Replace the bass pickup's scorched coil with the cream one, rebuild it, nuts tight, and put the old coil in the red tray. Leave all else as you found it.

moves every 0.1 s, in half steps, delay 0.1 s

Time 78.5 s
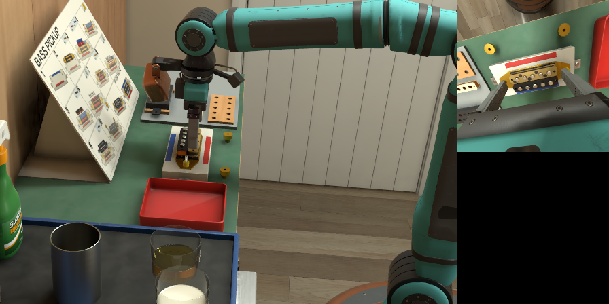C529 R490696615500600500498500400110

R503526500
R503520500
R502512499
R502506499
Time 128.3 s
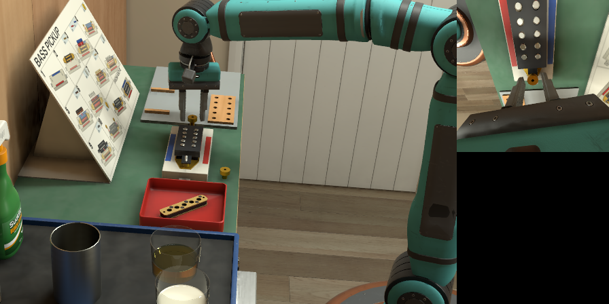C529 R487698635501600500403501476034

R503498498501348502500
R502498499500348500500
R502498499500348500500
R502498499500350500500
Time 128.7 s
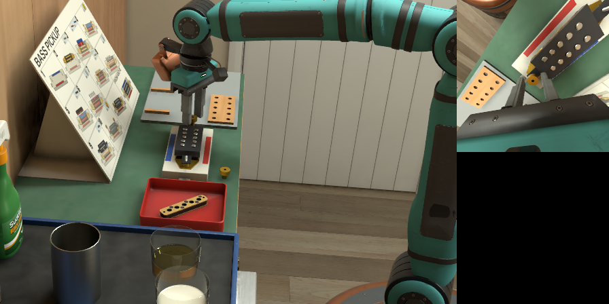C529 R487698635500600500452501412034

R503498500498350501500
R503496500498350501500
R503498500500348500500
R502498499500348500500
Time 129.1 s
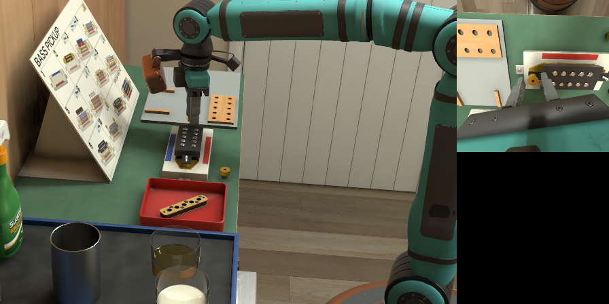C529 R487698635500600500533500406034

R502498499500348500500
R502498499500350500500
R502498499500350500500
R502498499500350500500
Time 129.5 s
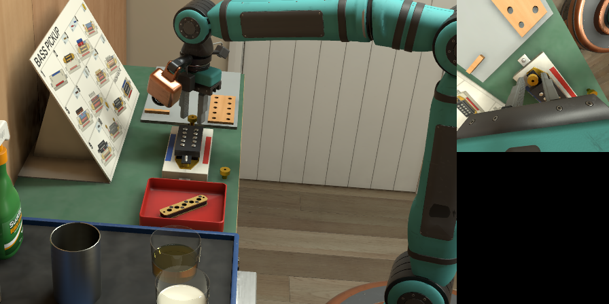C529 R487698635500600500596501471034

R502498499500348500500
R502498499499348498500
R502498499500348500500
R502498499500356500500
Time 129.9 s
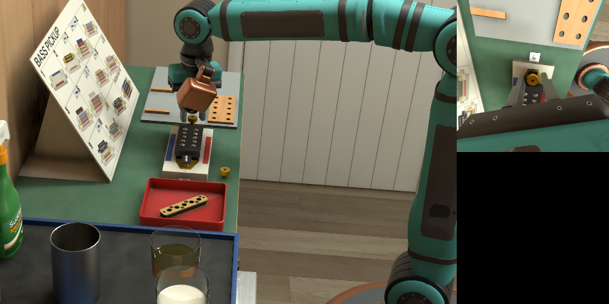C529 R487698635500600500586500551034

R502496499500396500500
R502496499502440499500
hold
hold
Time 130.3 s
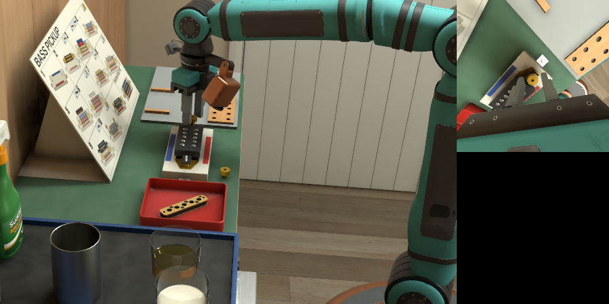C529 R487697635500600500554500584034

hold
hold
R503498500500548500479
R503498500500594500500
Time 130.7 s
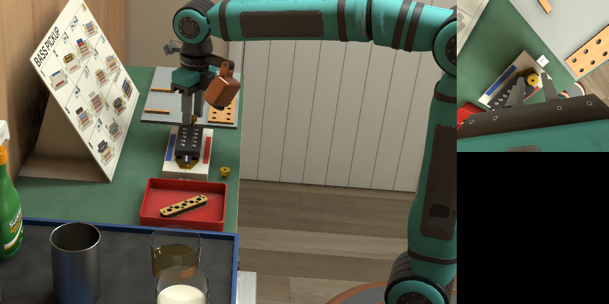C529 R487697635500600500554500584034

R502498499500632500500
R502498499500644500500
R502498499500650500500
R502498499500650500500
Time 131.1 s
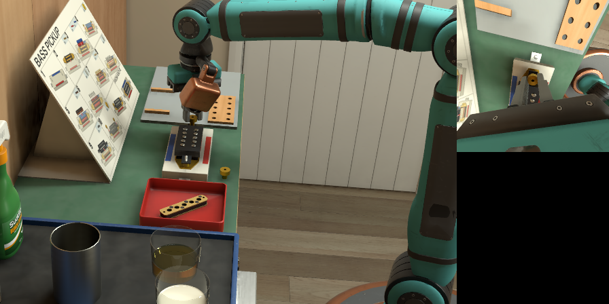C529 R487698635500600500598500522020

R503498500500652500490
R503498500500650500500
R503498500501650502500
R503498500500650500500
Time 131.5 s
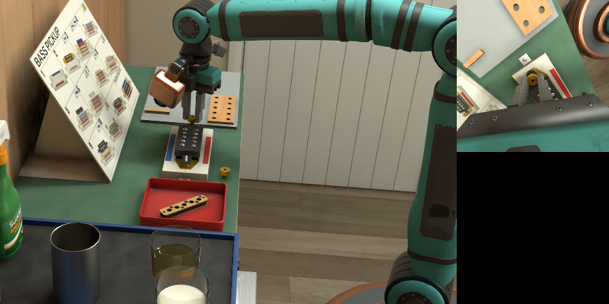C529 R487698635500600500582500442020

R503498500500652500500
R502498499500652500500
R502498499502652499500
R502498499502652499500
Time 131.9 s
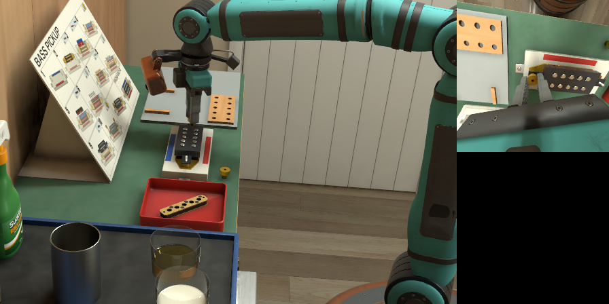C529 R487698635500600500522500403020

R503498500502650499500
R503498500500650500500
R503498500500650500500
R503498500502652499500
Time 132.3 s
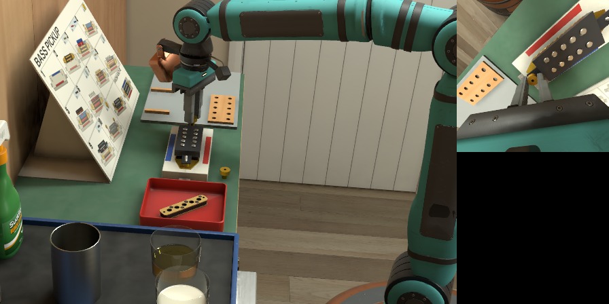C529 R487698635500600500443500418020

R502498499502652499500
R502498499502652499500
R502498499502650499500
R502498499500650500500
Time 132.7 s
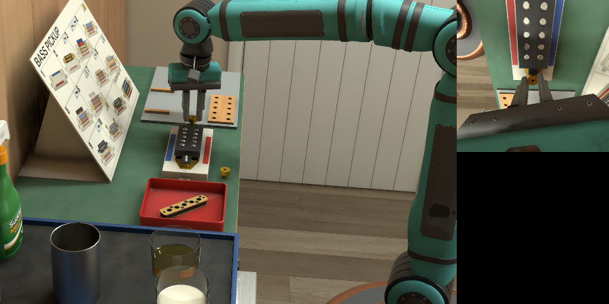C529 R487698635500600500400500497020

R502498499500650500500
R502498499500652500500
R502498499499652498500
R502498499500652500500
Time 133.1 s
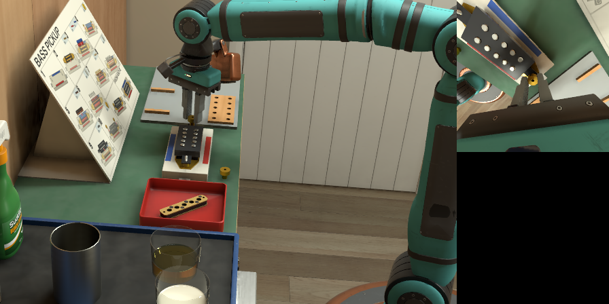C529 R487698635500600500431500572020

R502498499500650500500
R502498499500636500514
R502498499500558500500
R502498499500470500500
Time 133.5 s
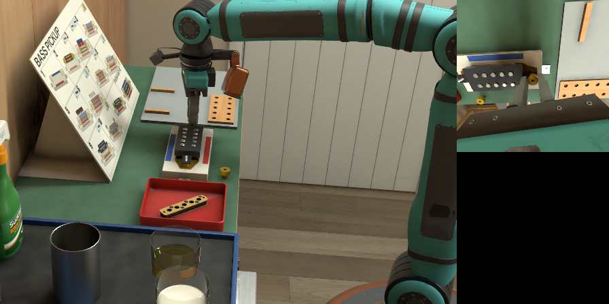C529 R487698635500600500492500600032

R503498500500398500500
R503498500500364500500
R502498499500352500500
R502498499500348500500
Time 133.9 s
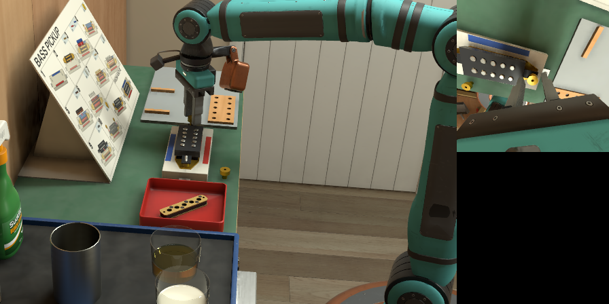C529 R487698635500600500438500579034

R502498499500348500500
R502498499500348500500
R502496499500350500500
R502496499500350500500
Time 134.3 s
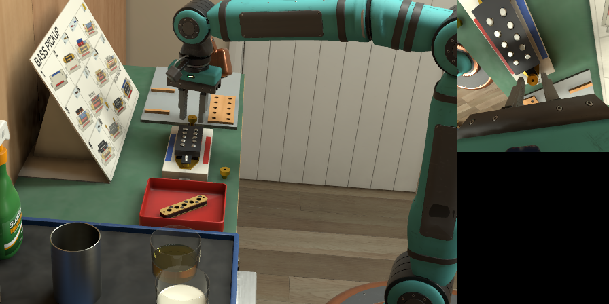C529 R487698635500600500401500517034

R502496499500350500500
R502498499500348500500
R502498499500348500500
R503498500498348501500
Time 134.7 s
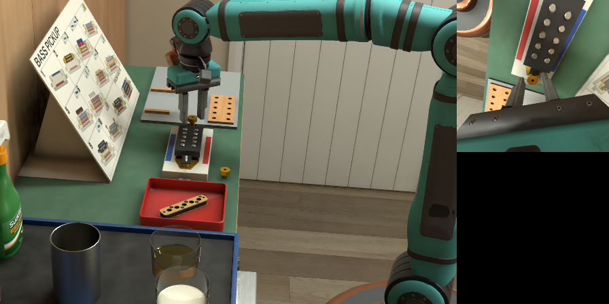C529 R487698635501600500421501439034

R504498499498350501500
R504498499498350501500
R502498499501350502500
R502498499501348502500
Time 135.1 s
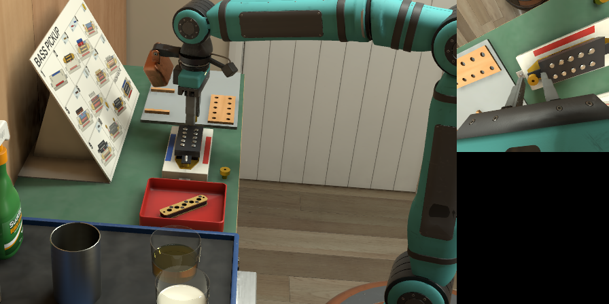C529 R487698635500600500492500400034

R502498499500348500500
R502498499500348500500
R502498499499350498500
R502498499500350500500
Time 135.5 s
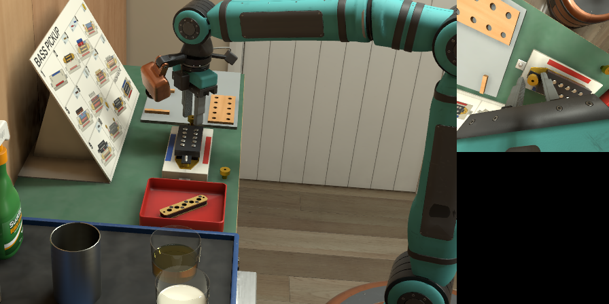C529 R487698635500600501569500427034

R502496499500350500500
R502496499500348500500
R502498499499348498500
R502498499499348498500
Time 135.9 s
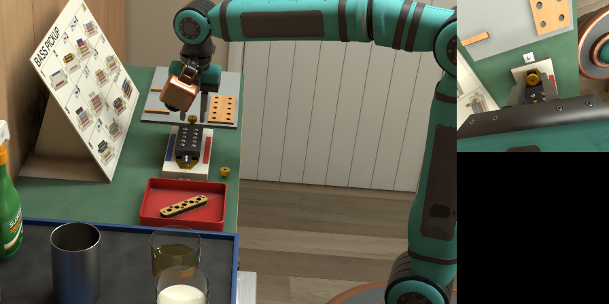C529 R487698635500600500599500512034

R502498499499350498500
R502498499500358500500
R503498500500396500500
R503498500500440500500
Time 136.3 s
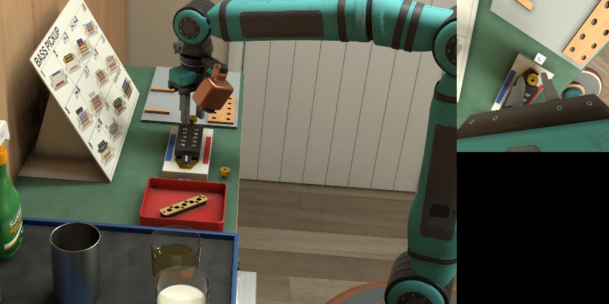C529 R487698635500600500562500578034

hold
hold
hold
hold
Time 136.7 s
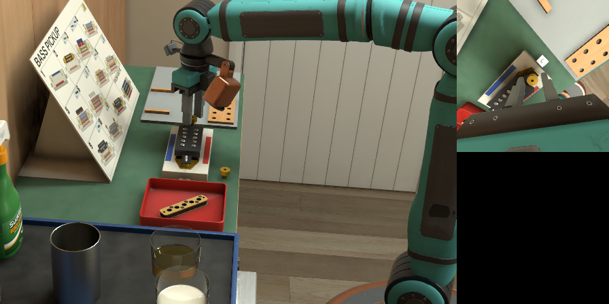C529 R487698635500600500554500584034

R502498499500546500475
R502498499500592500500
R502498499500632500500
R502498499500646500500
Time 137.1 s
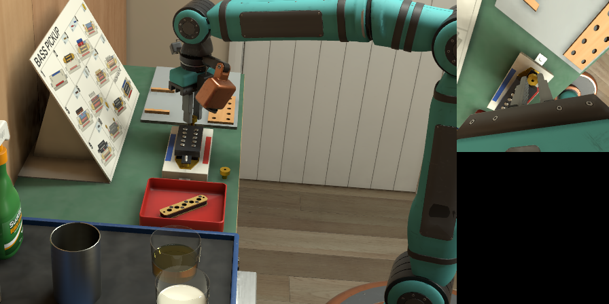C529 R487698635500600500575500566020

R502498499500650500500
R502498499500652500500
R503498500500652500500
R503498500500652500500
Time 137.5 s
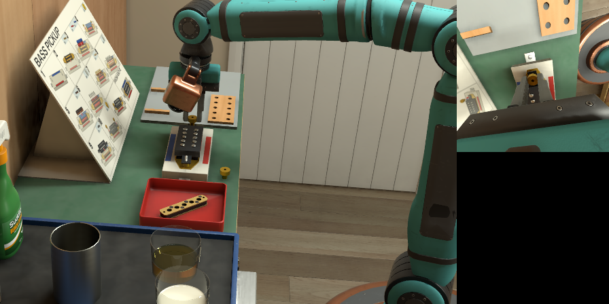C529 R487698635500600500598500480020

R503498500500652500500
R503498500500652500500
R503498500500652500500
R503498500500652500500
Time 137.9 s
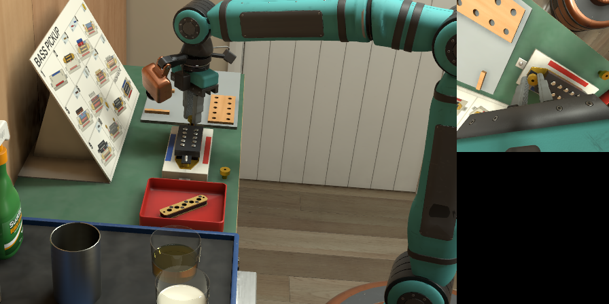C529 R487698635500600500551500414020

R503498500500652500500
R503498500500652500500
R503498500500652500500
R503498500500648500500
